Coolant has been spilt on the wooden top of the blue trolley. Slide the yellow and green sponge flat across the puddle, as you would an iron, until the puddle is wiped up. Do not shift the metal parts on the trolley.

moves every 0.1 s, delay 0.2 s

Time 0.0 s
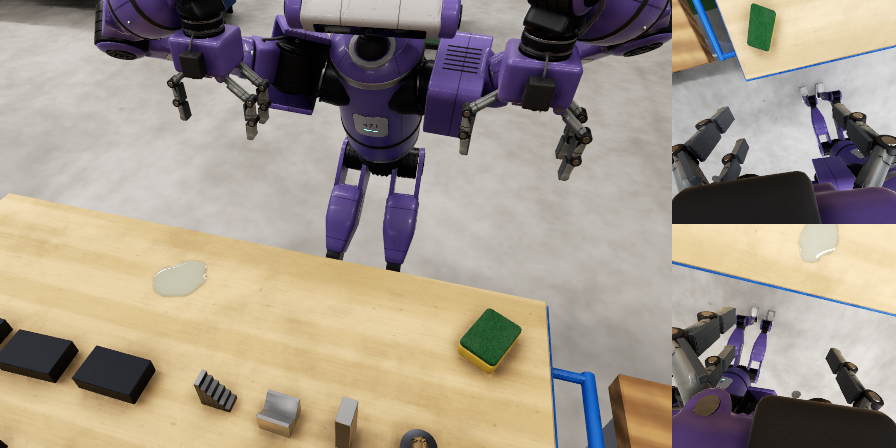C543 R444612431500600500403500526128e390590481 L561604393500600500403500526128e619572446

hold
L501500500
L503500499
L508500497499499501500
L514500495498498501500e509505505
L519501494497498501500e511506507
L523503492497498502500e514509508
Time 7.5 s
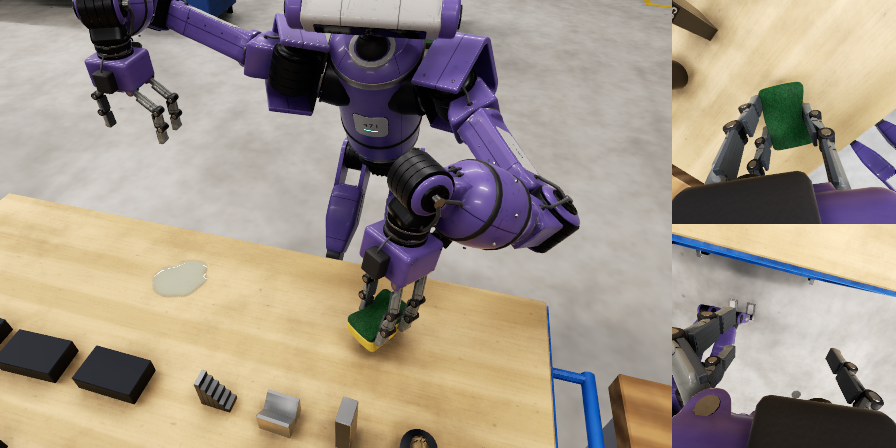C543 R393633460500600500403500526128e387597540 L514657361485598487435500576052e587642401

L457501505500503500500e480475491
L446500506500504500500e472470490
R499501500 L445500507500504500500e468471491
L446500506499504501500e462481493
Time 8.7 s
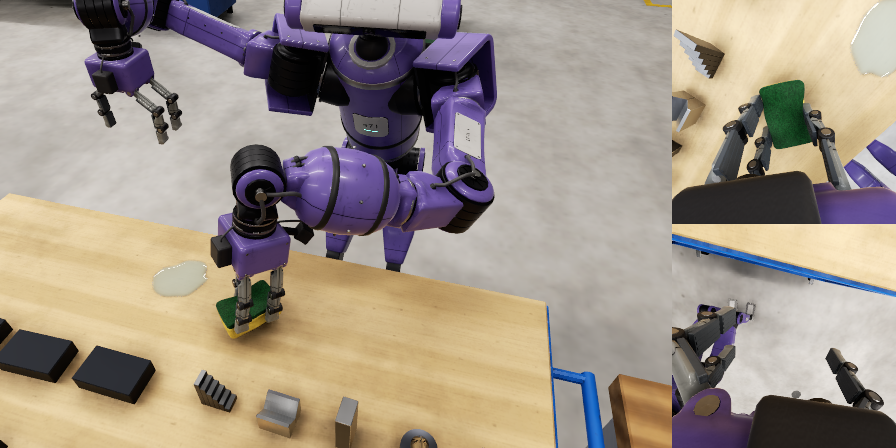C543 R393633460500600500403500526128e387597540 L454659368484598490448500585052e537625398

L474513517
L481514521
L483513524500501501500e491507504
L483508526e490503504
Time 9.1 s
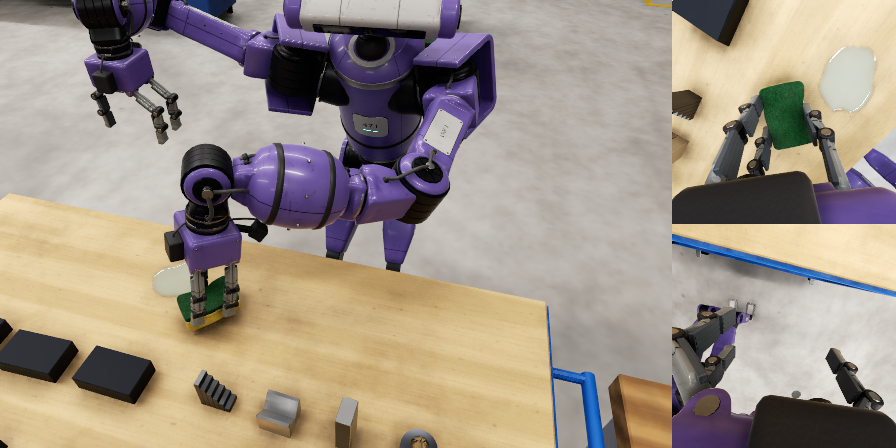C543 R393633460500600500403500526128e387597540 L439663374483598490450500586052e526627402

L482504528e488500505
L481503529e486502507
L481503528
L482503529
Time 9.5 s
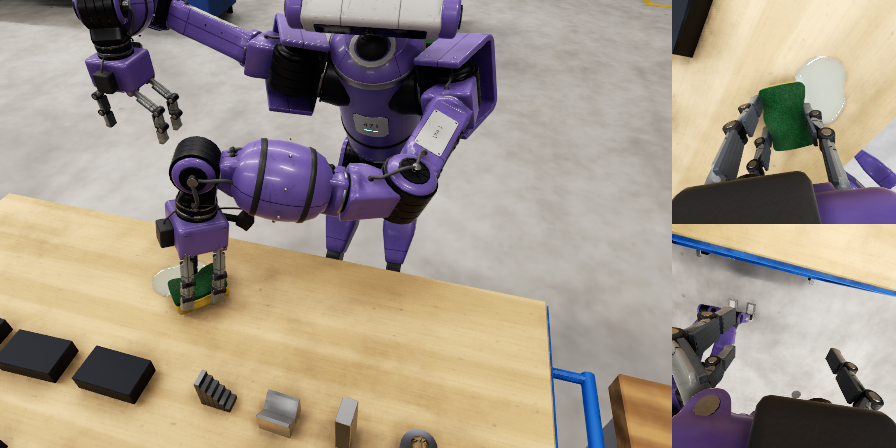C543 R393633460500600500403500526128e387597540 L431665385483598489450501587053e521627404

L482503529
L481503528
L480502526
L476502516e475504516
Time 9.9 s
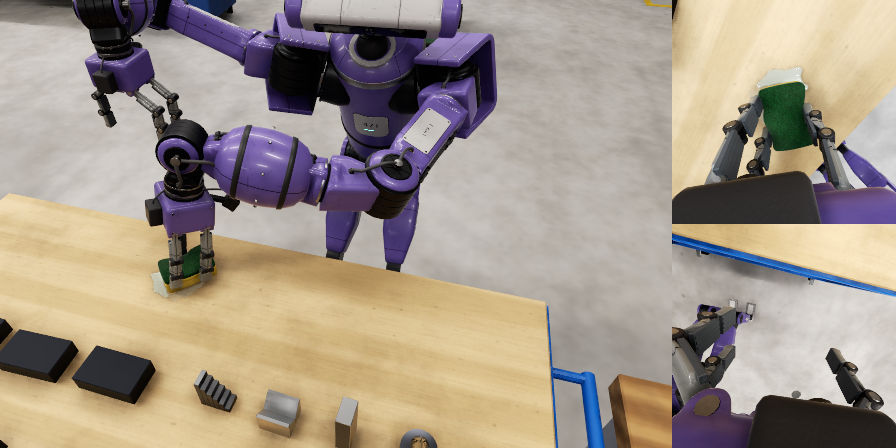C543 R393633460500600500403500526128e387597540 L423665397483598489450500587053e514627408

L473502504e472507520
L480502489e477508518
L491503477e487507511
L505503471e500505500
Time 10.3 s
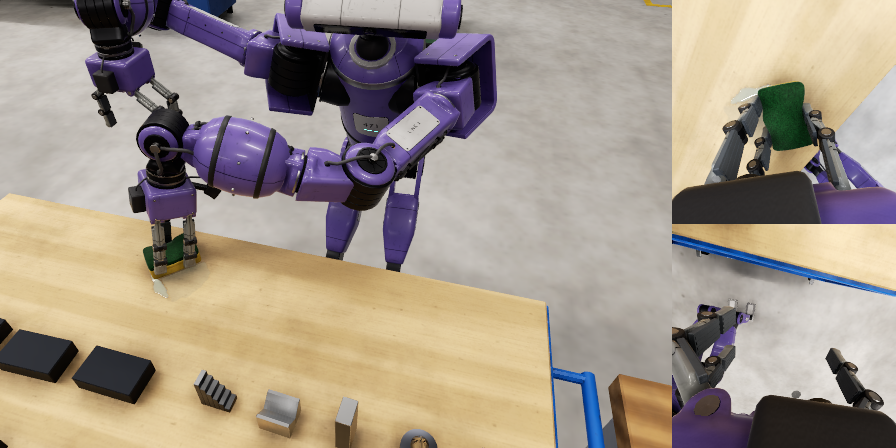C543 R393633460500600500403500526128e387597540 L413665402483598490450500587052e503629416

L514503469
L518502468
L519503470
L519503470
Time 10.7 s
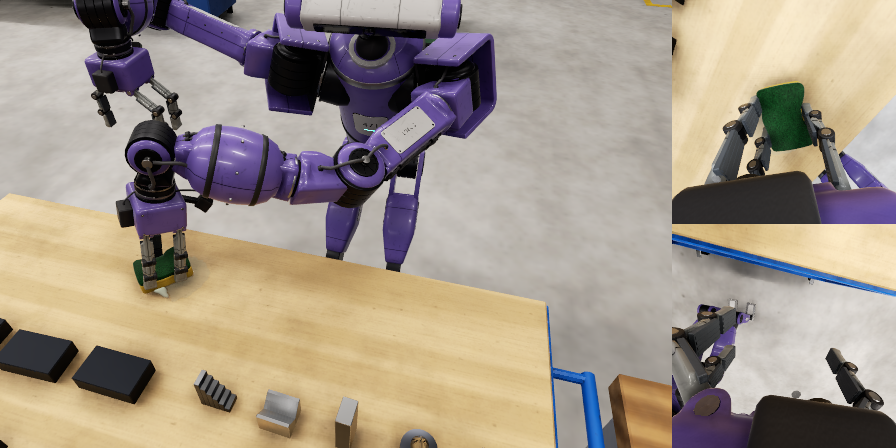C543 R393633460500600500403500526128e387597540 L416665391483598490451500587052e505630414

L520502471
L525499472
L532495475
L540490479
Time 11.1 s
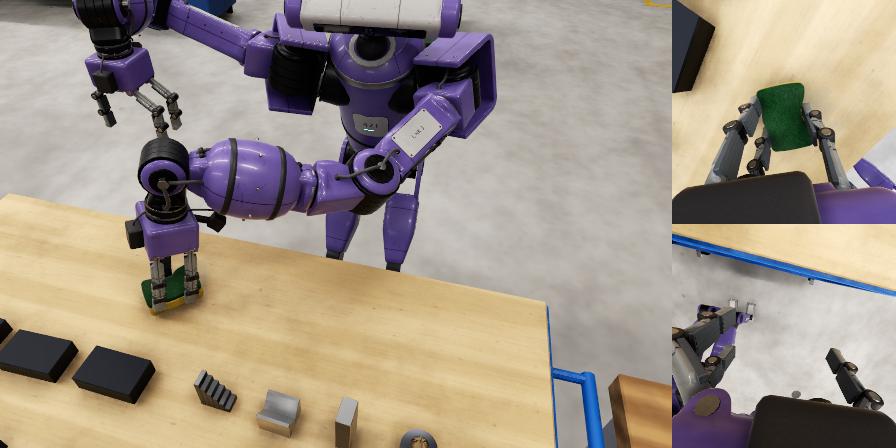C543 R393633460500600500403500526128e387597540 L424665379482598490451500587052e512630410

L546484482
L545483484
L540485486e534494486
L524492491e522491491
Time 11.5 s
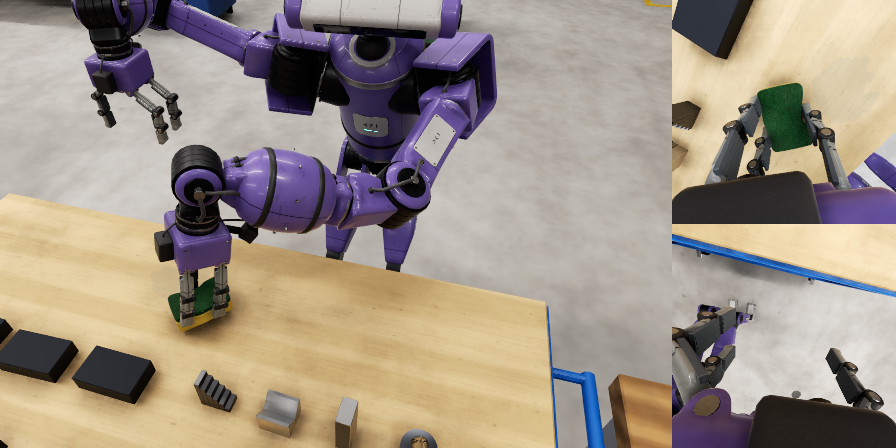C543 R393633460500600500403500526128e387597540 L442660370482598490450500587052e528632402

hold
L500500500
hold
L504500499
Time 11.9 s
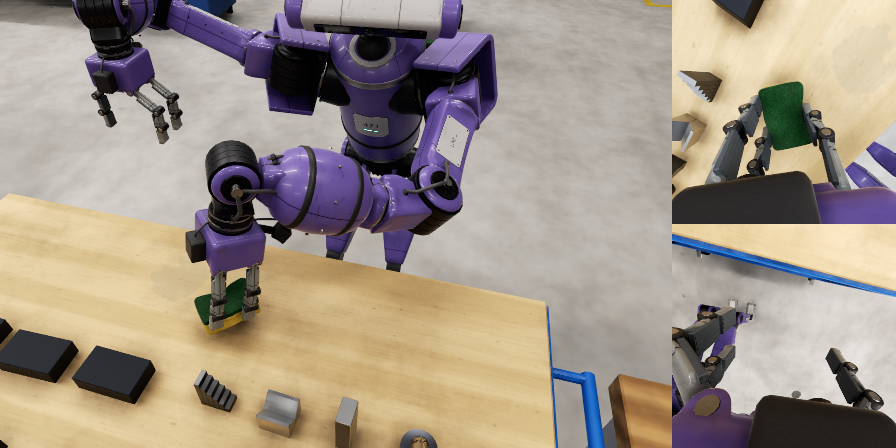C543 R393633460500600500403500526128e387597540 L450657367482598490450500587052e534630400

L520500497500498500500e521495493
L539500495500496500500e544493489
L550499495500496500500e554495490
L553500495501496500500e552498493
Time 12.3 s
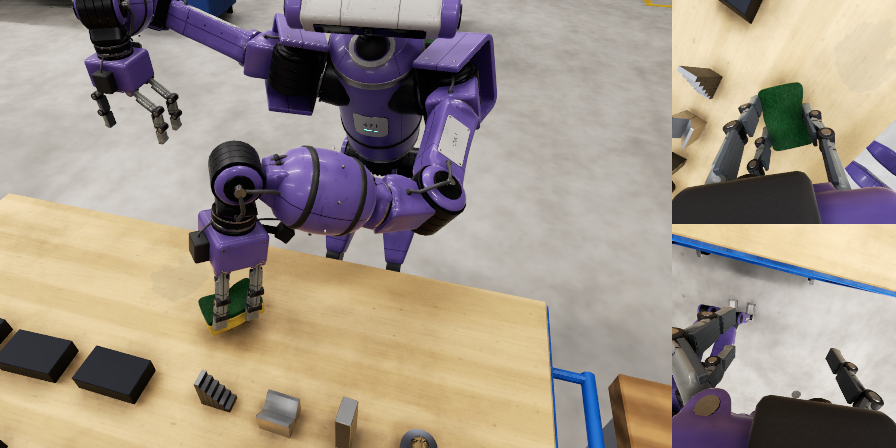C543 R393633460500600500403500526128e387597540 L456657366483598489448500586052e543628397

L552500494501496500500e554495497
L552500494501496500500e552494500
L553499494501496499500e548498503
L553500494501496499500e546501506
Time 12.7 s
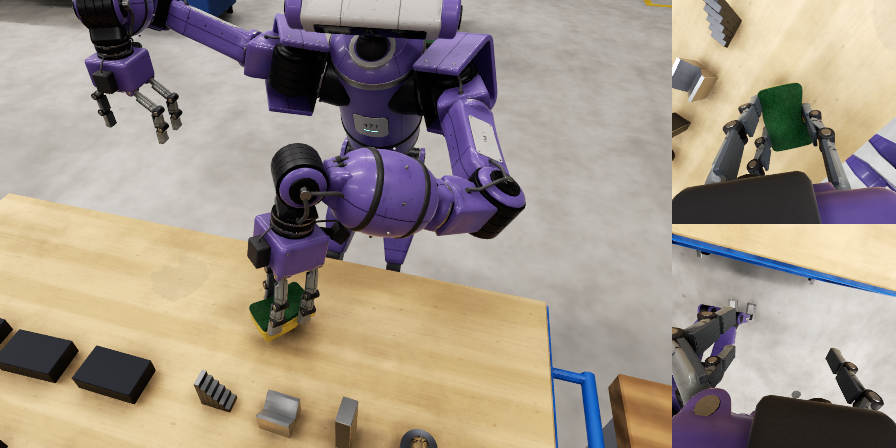C543 R393633460500600500403500526128e387597540 L479657364483598488443500582052e567627396

L553500494501496500500
L552500494500496500500
L552501495501496499500
L552500494501496499500
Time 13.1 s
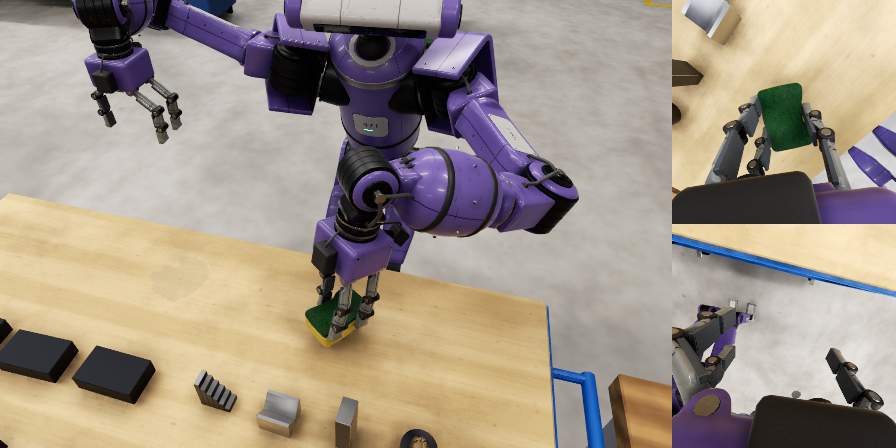C543 R393633460500600500403500526128e387597540 L502657362484598487438500579052e587627399

L552500494500496499500
L552500495500496500500
L552500495501496500500e540492522
L552500494501496499500
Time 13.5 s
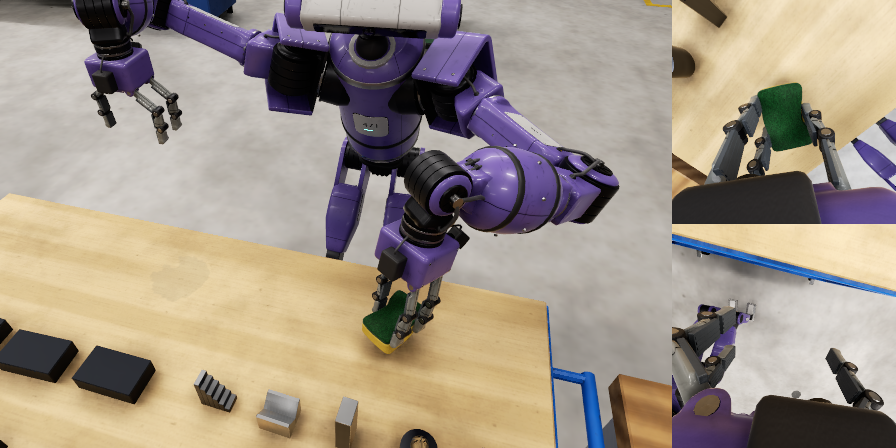C543 R393633460500600500403500526128e387597540 L525657359485598486433500575052e606627407

L551500494500496499500
L548501495500496500500
L538507496500497500500
L527513497500498499500
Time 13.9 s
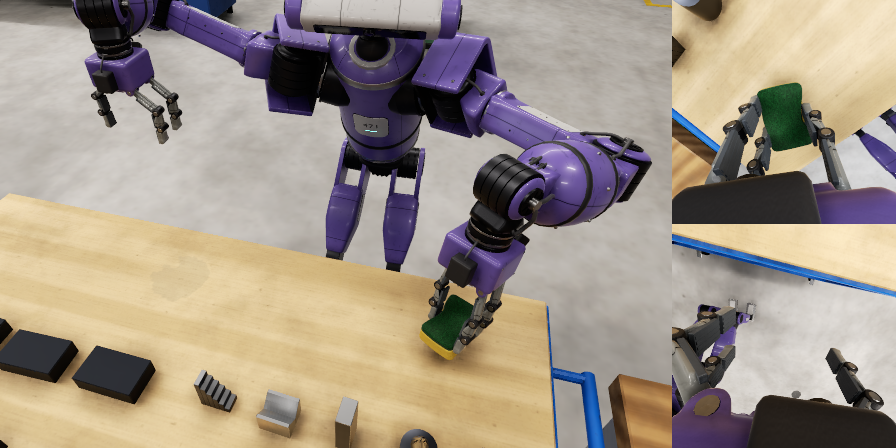C543 R393633460500600500403500526128e387597540 L548657357486598486429500570052e621623417

L515518498
L507518499
L503511500
L501503500
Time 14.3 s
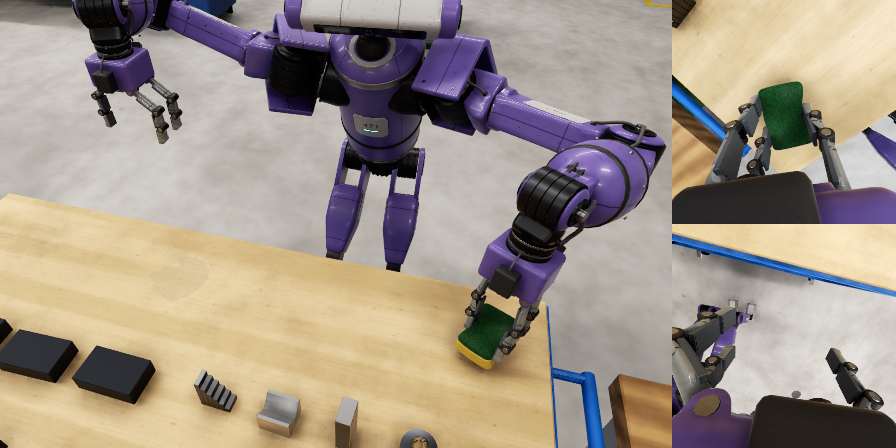C543 R393633460500600500403500526128e387597540 L558663356486598486427500569052e626623422

hold
hold
L500501500500500500525
hold
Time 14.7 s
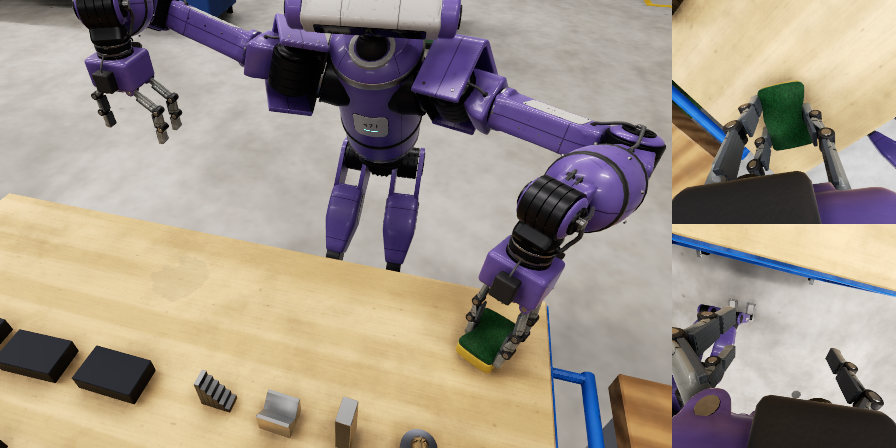C543 R393633460500600500403500526128e387597540 L559664356486598485427500569052e626623422

hold
hold
hold
hold
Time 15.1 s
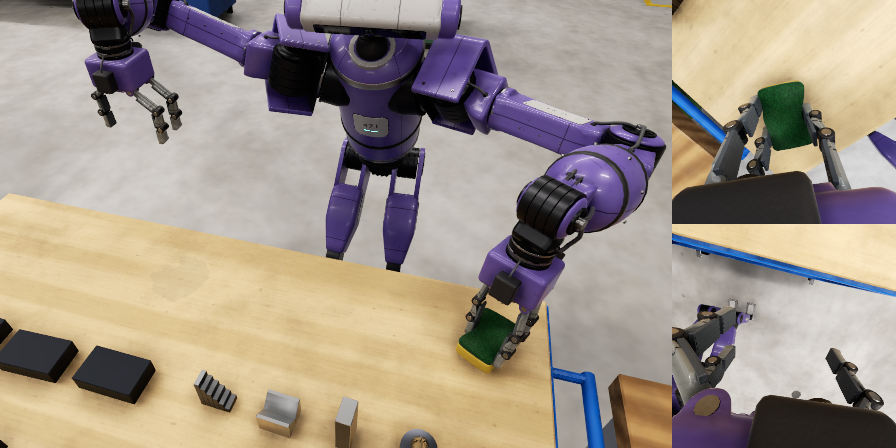C543 R393633460500600500403500526128e387597540 L559664356486598485427500569055e626623422

hold
hold
L500497500500500500532
L500485500
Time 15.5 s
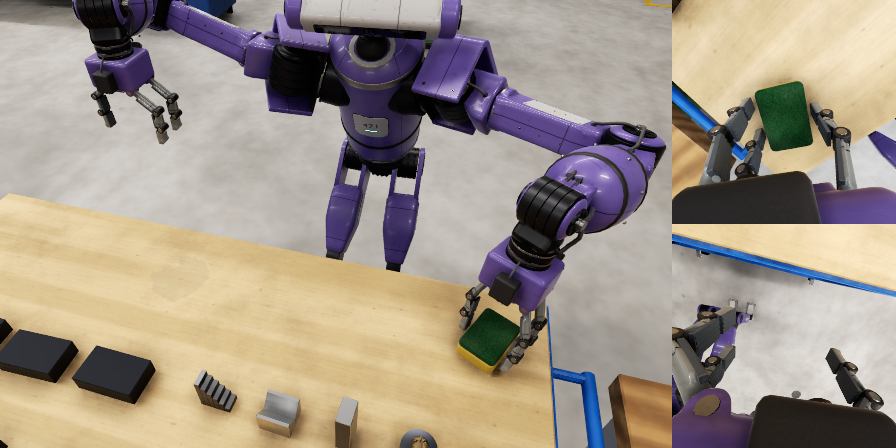C543 R393633460500600500403500526128e387597540 L559665356486598485427500569077e626623422

L500470500
L500462500
L500460500
L500462500
